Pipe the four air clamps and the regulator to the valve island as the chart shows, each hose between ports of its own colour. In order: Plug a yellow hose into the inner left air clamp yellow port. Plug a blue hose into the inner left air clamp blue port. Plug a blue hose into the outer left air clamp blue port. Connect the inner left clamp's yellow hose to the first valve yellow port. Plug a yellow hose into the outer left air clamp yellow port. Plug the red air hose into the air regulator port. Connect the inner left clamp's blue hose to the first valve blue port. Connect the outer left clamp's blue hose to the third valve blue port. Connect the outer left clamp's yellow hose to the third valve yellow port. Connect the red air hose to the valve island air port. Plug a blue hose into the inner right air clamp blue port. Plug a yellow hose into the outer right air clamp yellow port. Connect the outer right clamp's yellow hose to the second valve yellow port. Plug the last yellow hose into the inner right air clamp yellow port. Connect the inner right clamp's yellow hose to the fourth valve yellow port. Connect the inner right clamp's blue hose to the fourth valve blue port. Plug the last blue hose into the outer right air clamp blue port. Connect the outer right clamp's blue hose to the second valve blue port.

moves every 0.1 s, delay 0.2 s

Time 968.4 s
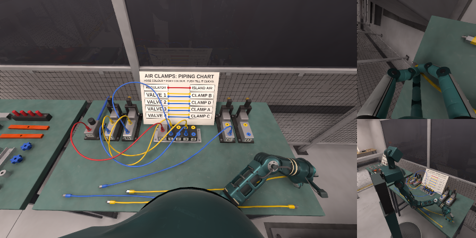C551 R629654302559581502422556528000t500501647i510506650m490506650e532642264 E513551

R480490550518514526500
R479489549518514526500
R478488549517514526500
R477487548517514526500
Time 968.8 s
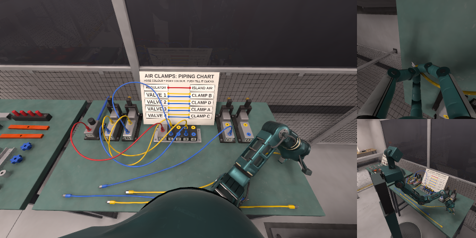C551 R620650324528595517418514555000t500501647i510506650m490506650e545628281 E513551

R476487547517515527500
R476486545517515527500
R475485543516515526500
R473484540516515526500
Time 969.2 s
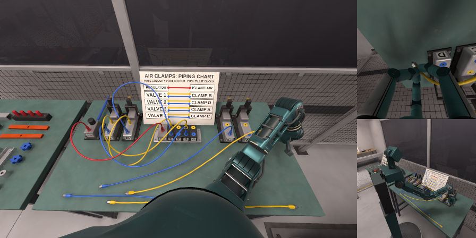C551 R608645346497592539436469570000t500501647i510506650m490506650e554612292 E513551

R474485535514515524500
R478487529511513520500
R484490521508509515500
R489494513505506510500
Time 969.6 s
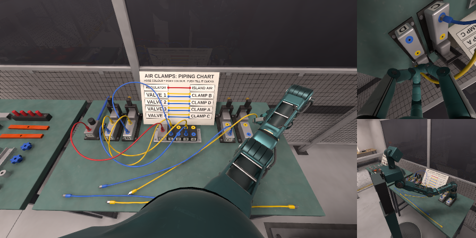C551 R597638361479579557465439572000t500501647i510506650m490506650e558602296 E513551

R495497505503503505500
hold
hold
hold
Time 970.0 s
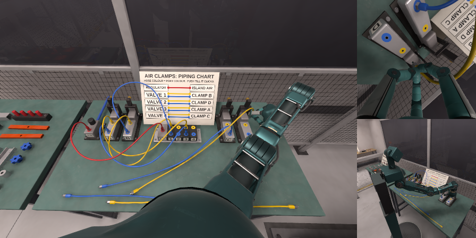C551 R595637363476576561472435571000t500501647i510506650m490506650e559601296 E513551

hold
R500502500
R500509500e500509500
R500517500e500518500
R500522500e500522500
